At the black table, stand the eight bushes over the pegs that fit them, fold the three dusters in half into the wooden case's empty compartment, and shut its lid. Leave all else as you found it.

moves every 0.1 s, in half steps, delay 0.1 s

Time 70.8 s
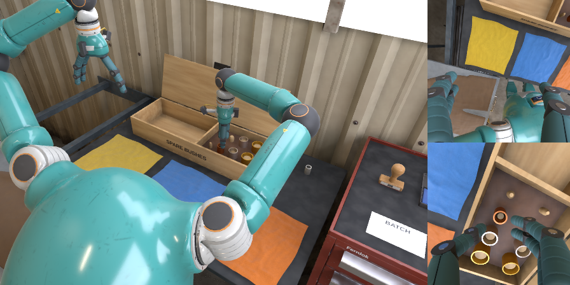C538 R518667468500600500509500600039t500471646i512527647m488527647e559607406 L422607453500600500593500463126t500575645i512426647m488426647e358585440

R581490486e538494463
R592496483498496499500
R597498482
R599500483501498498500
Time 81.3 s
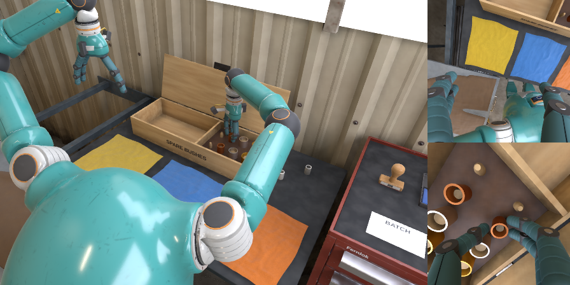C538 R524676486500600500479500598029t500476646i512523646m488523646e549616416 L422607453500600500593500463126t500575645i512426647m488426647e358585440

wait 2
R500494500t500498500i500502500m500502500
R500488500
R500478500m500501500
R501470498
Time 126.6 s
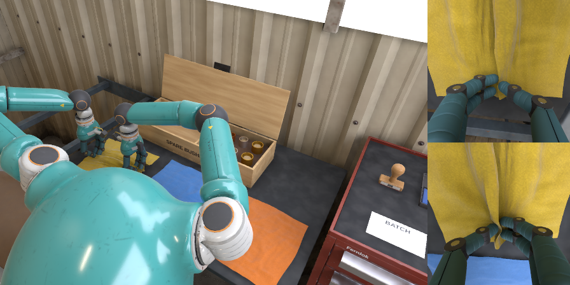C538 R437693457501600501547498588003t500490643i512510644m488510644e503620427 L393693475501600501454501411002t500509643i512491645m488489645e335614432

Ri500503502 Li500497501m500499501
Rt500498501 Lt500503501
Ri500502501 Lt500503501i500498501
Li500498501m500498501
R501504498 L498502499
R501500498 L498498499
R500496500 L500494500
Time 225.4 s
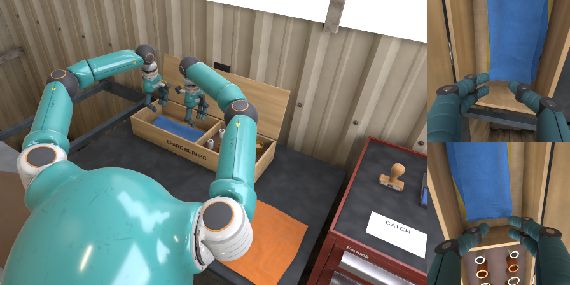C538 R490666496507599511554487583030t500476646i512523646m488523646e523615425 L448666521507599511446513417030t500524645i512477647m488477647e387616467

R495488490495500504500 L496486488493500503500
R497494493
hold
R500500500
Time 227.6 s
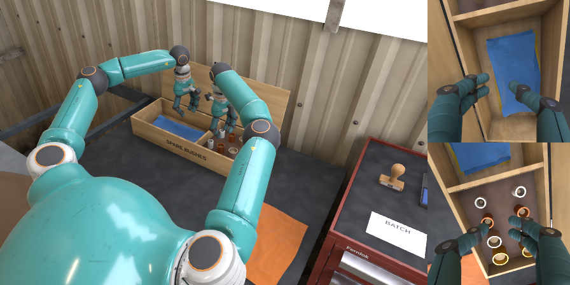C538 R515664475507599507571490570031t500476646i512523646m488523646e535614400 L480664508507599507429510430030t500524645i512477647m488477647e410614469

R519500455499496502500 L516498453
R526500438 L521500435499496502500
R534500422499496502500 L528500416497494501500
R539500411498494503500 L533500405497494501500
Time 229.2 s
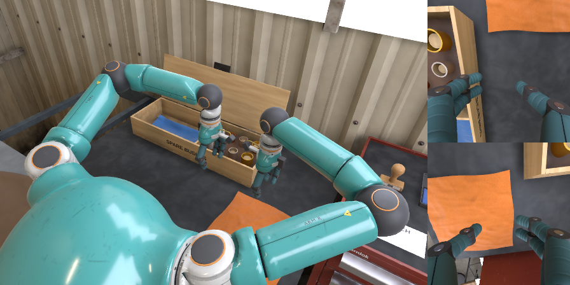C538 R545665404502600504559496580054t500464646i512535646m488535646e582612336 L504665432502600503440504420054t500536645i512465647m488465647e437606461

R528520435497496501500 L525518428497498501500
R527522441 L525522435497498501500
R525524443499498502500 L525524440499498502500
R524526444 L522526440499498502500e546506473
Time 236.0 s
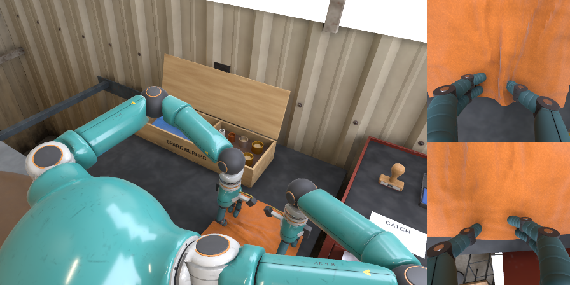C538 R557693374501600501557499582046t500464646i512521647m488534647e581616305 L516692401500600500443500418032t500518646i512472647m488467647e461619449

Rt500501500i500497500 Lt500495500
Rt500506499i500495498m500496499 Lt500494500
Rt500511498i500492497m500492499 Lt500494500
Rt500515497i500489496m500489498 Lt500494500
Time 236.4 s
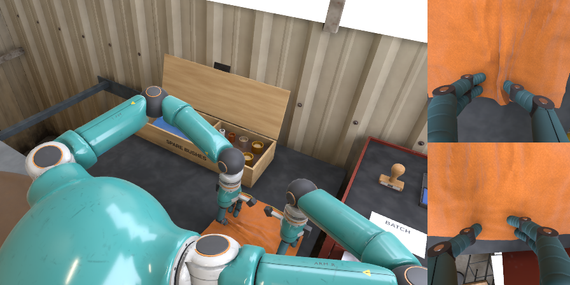C538 R557693373501600501557499582042t500466645i512518646m488531646e581616305 L516692401500600500443500418028t500514646i512471647m488466647e461619449

Rt500514497i500491497 Lt500493500m500501500
Rt500511497i500492498m500490498 Lt500493499i500502499
Rt500507498i500493499m500490498 L501508503499500502500t500492499
R498506499t500506500i500494500m500491499 Lt500492499
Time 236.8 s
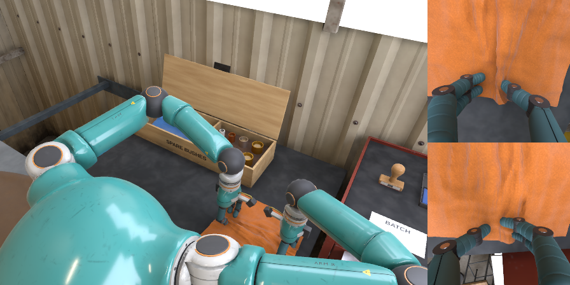C538 R557693374501600501556498583018t500481642i512508643m488523645e581616305 L516692400500600499443499418023t500509647i512472647m488466647e461620449

R500506500t500504500i500495500m500492499 L502506504t500492499
Rt500504500i500496500m500492500 Lt500496498i500502500m500502500
R499506497t500504499i500495499m500492499 L501508503t500491495i500506499m500507499
Rt500504499m500492499 Lt500488493i500511498m500511498
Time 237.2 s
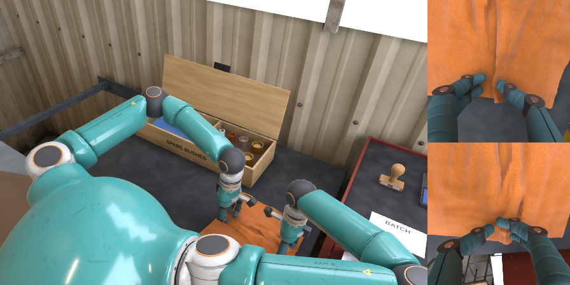C538 R557693374502600501556498583009t500485642i512502643m488520645e581616305 L516692401500600499443499418015t500503645i512474646m488468646e461620449

R498508496t500504500i500496500m500491499 Lt500489494i500510498m500511498
Rt500503500
Ri500498500m500491499 L498506499t500495498i500505499m500509499
Rt500504499i500497499m500490498 L500508500
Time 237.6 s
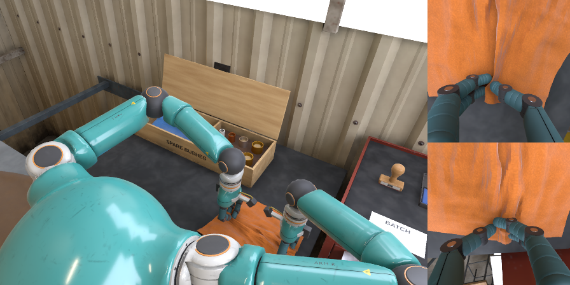C538 R557693374502600502556498583005t500488642i512499643m488520645e581616305 L516693401500600500443500418000t500495640i512481645m488474645e461620449

R498506496i500497499m500489498 Lt500496499m500507499
Li500505499m500507499
R499506497t500503499i500497499m500493499 Lt500495498
Rt500504499i500496499m500495499 Lm500507499
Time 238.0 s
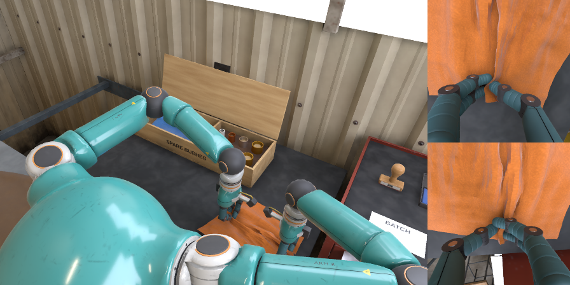C538 R557693374501600501556498583000t500490642i512498643m488512644e581616305 L516693401500600500443500418000t500494641i512481645m488475645e461620449

R499506497 Li500506499m500507499
Ri500496499m500495499
R499508497t500504499m500494500 Lm500507499
Ri500495499 Lm500507499
R499506497t500504499 L498508499
Ri500495498m500495499 Li500507498
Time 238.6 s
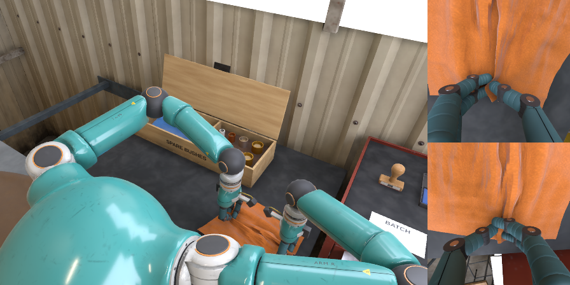C538 R557693374502600501556498583000t500491642i512497644m488510644e581616305 L516693401500600500443500418000t500494641i512481645m488479645e461620449

Rt500505498i500495498m500494499 Lm500504499
Ri500494498
hold
Rt500505498
Rt500506498m500494498
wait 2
R501506496499500502500i500494497m500496499
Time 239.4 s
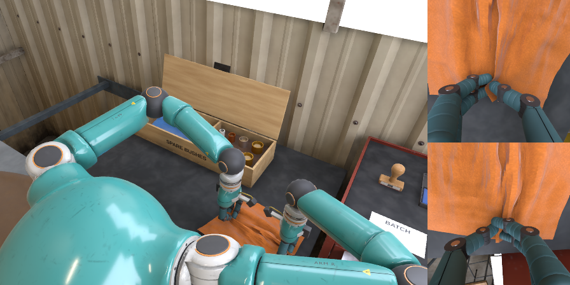C538 R557693374501600501556498582000t500492643i512497644m488506644e581616305 L516693401500600500443500418000t500494641i512481645m488479645e461620449

hold
Rt500506498
hold
R499508497m500496499
hold
R499506497
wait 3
R499508497
hold
hold
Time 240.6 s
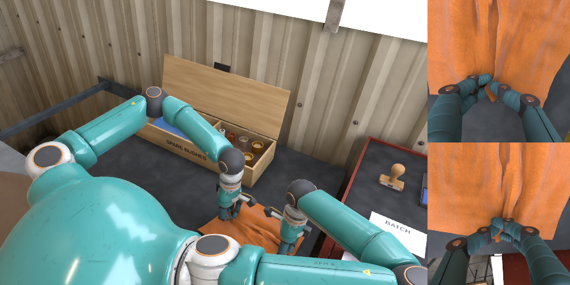C538 R557693374501600501556498583000t500493643i512496644m488507644e581616305 L516693401500600500443500418000t500494641i512481645m488479645e461620449

R501502498t500502499i500498499m500499500
R499502497t500489502i500515503m500511502
R498498496500502500500t500475503i500532503m500525503
R496494495t500474503i500537502m500528502
R496488495499502502500t500471501i500535500m500528501
R497486498499504502500t500482500i500529498
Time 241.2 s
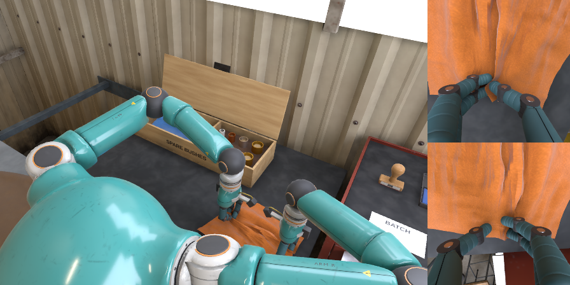C538 R556692373501600501557499582037t500471646i512523647m488528647e580616304 L516693401500600500443500418000t500494641i512481645m488479645e461620449

R497486498t500493500i500514499m500506500
R497488498500502500500i500502500
R497490498t500503500i500496501m500498500
R498494499i500495501m500498500
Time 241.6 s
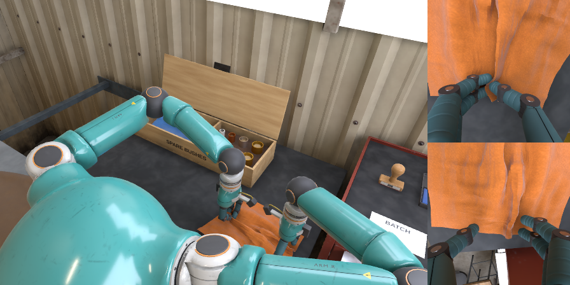C538 R556689372500600501559499581062t500460645i512541646m488539646e580615303 L516693401500600500443500418000t500494641i512481645m488479645e461620449

hold
hold
hold
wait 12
R499502502500506500500t500502500i500499500m500499500
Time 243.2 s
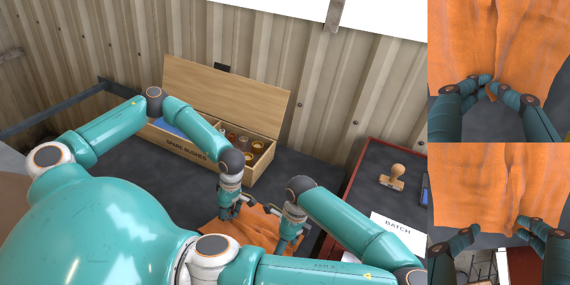C538 R555689372500600501559499581058t500462645i512537647m488537646e580615303 L516693401500600500443500418000t500494641i512481645m488479645e461620449

R499504502500512500500t500506500i500495500m500495500
R498508503500514500500t500502500i500498500m500498500
R497510505500516500500t500507499i500494499m500494499
R498508503500512500500t500499500i500499500m500499500
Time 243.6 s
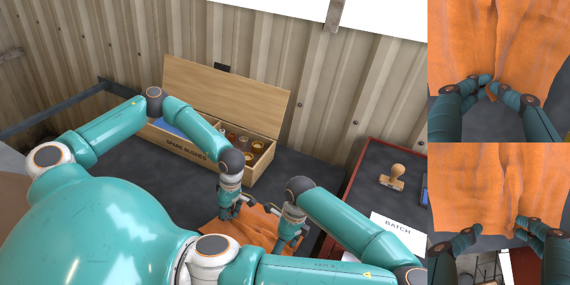C538 R555690373500600501567499575051t500466645i512534646m488534646e580615305 L516693401500600500443500418000t500494641i512481645m488479645e461620449

R500508500t500499500
R500506500500502500500i500502501
R500504500i500501500
R500502500
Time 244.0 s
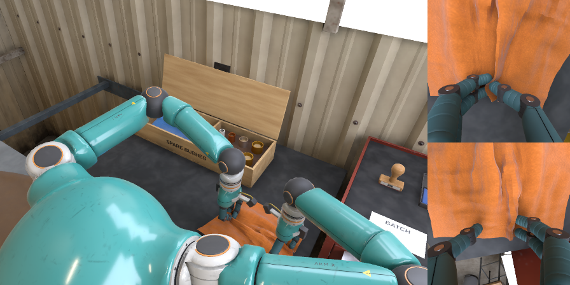C538 R555691373500600501569499573052t500465645i512534647m488533646e581616305 L516693401500600500443500418000t500494641i512481645m488479645e461620449

hold
hold
R500502500
R500504500
R500506500
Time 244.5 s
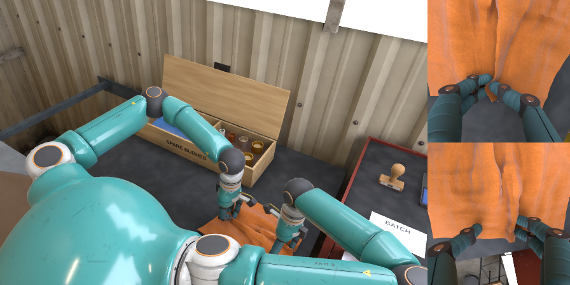C538 R555692373500600501569499573052t500465645i512534646m488533646e581616305 L516693401500600500443500418000t500494641i512481645m488479645e461620449

R502508501
R502508501
R501506498m500501500
R501508498
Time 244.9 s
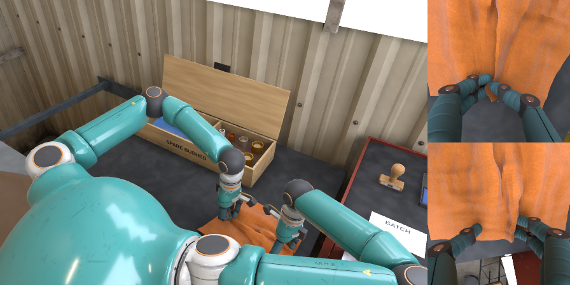C538 R555693373501600501569499573051t500465645i512533646m488533646e581616305 L516693401500600500443500418000t500494641i512481645m488479645e461620449

hold
Ri500501501m500502501
hold
R501506498t500500501
Rm500503501
Ri500502500
Rm500503501
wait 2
Rt500505500i500495500m500496501
Rm500495500
R500506500
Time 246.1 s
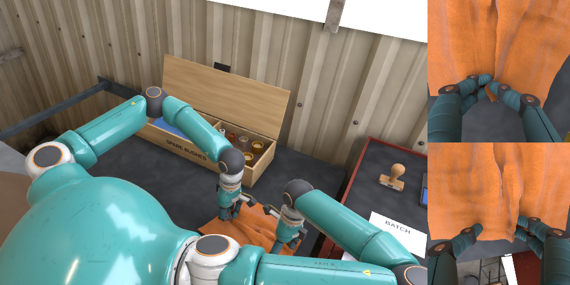C538 R555693373501600501569499573049t500466646i512532647m488533647e581616305 L516693401500600500443500418000t500494641i512481645m488479645e461620449

Rt500501500i500495500m500495500
Ri500495500
R501506498i500495500
Ri500495500m500495500
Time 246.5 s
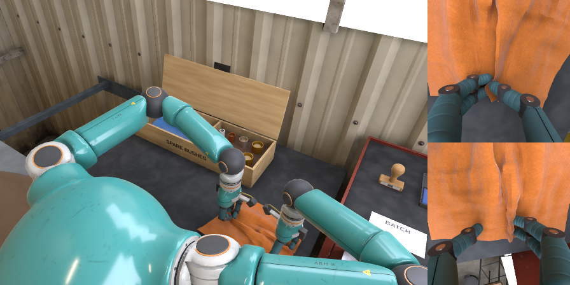C538 R555693373501600501569499573047t500466646i512526647m488532647e581616305 L516693401500600500443500418000t500494641i512481645m488479645e461620449

Ri500495500m500495500
Ri500495500
Ri500495500m500494500
Ri500495500m500499500
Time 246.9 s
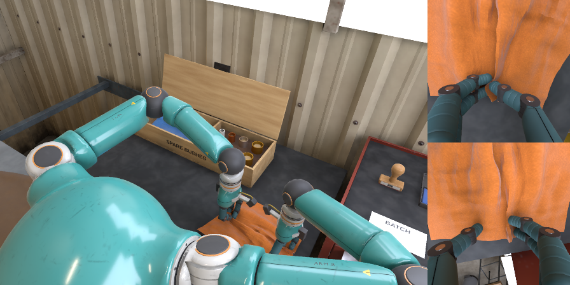C538 R555693373501600501569499573044t500465646i512521647m488532647e581616305 L516693401500600500443500418000t500494641i512481645m488479645e461620449

Ri500495500
Ri500495500
Ri500494500
hold
Ri500498499
Rt500507499i500494498m500495499
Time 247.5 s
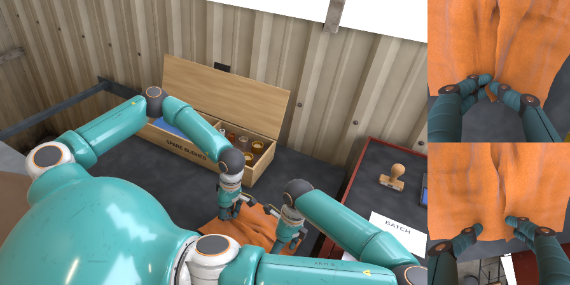C538 R555693373501600501569498573042t500466646i512518647m488531647e581616305 L516693401500600500443500418000t500494641i512481645m488479645e461620449

Rt500512497i500490496m500491498
Rt500515496i500488496m500489497
Rt500514497i500490497m500490498
Rt500509498i500492498m500491499
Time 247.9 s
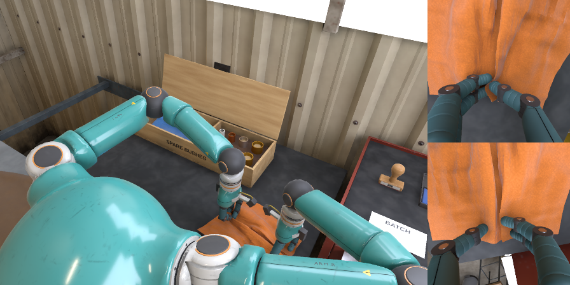C538 R555693373501600501569499573020t500479643i512509644m488523645e581616305 L516693401500600500443500418000t500494641i512481645m488479645e461620449

R498504499t500506499i500493499m500493500
Rt500505499i500494499m500493499
R498506499t500505499i500494499m500493499
Rt500505499i500494499m500493499
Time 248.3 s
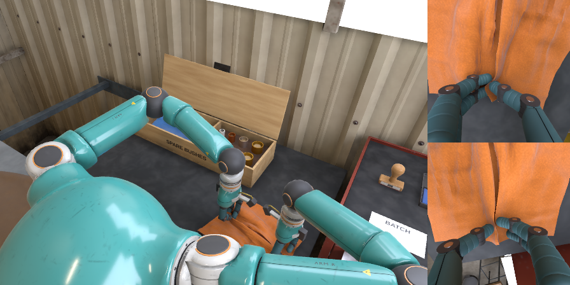C538 R555693373501600501569499573009t500485642i512503644m488518644e581616305 L516693401500600500443500418000t500494641i512481645m488479645e461620449

hold
Rt500504500i500494499m500494500
Rt500504499m500494499
Ri500493498
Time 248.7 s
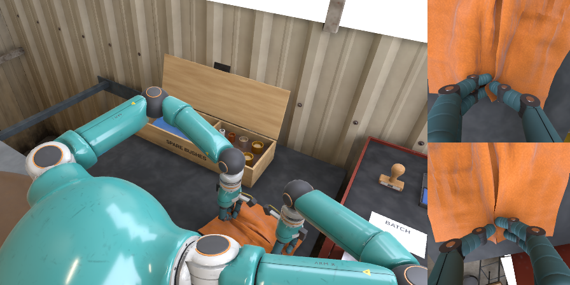C538 R555693373501600501569499573005t500487642i512502644m488514644e581616305 L516693401500600500443500418000t500494641i512481645m488479645e461620449

Rt500505499i500492498m500495499
Rm500496499
Rm500496499
Rt500505498i500491497m500497499
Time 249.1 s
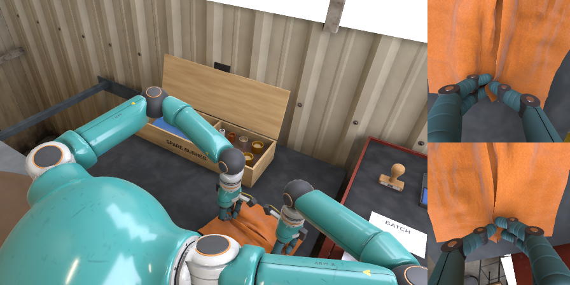C538 R555693373501600501569499573000t500488643i512502645m488509643e581616305 L516693401500600500443500418000t500494641i512481645m488479645e461620449

Rt500506498m500497500
R498506496
Ri500491497
Rt500506498i500490496m500498500
hold
Ri500489496
Rt500506498
R497506498m500498500
hold
R498506496t500507497m500498499
Rm500498499
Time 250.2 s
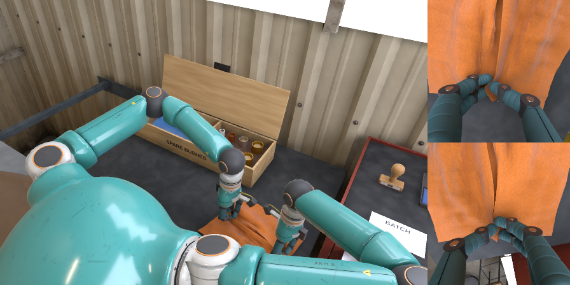C538 R555693373501600501569499573000t500490643i512502646m488505644e581616305 L516693401500600500443500418000t500494641i512481645m488479645e461620449

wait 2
R498500499t500503498i500493497m500502500
Rt500488502i500513501m500516503
R499496497t500471503i500531502m500533504
R499490497t500466502i500536501
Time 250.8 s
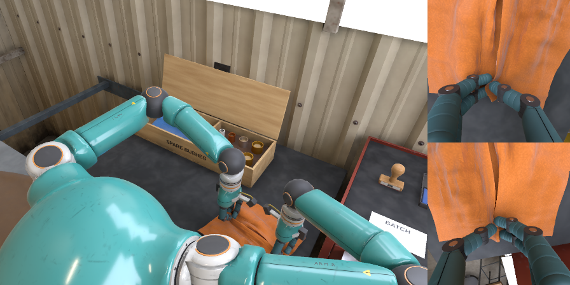C538 R555692373500600501569499573016t500480645i512510647m488518646e581616305 L516693401500600500443500418000t500494641i512481645m488479645e461620449

R500484500500498500500t500475501m500526501
R500486500i500521499
R500488500m500508499
R500492500
